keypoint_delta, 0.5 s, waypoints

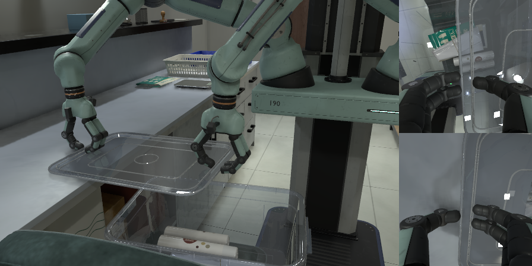R -376 433 1049, 6 100 -3, 91 -7 -40, 22, tips 0 -21 158, 15 23 160, -15 23 159. L 47 416 862, -6 100 2, -92 -7 39, 21, tips 0 25 159, 15 -18 160, -15 -19 160. Camera 1188, -1 34 94, 100 2 0

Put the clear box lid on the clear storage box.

R500482500513498494486500506t500504498i500495499m500496498 L501500500512500494486498505t500494497i500505498m500505498
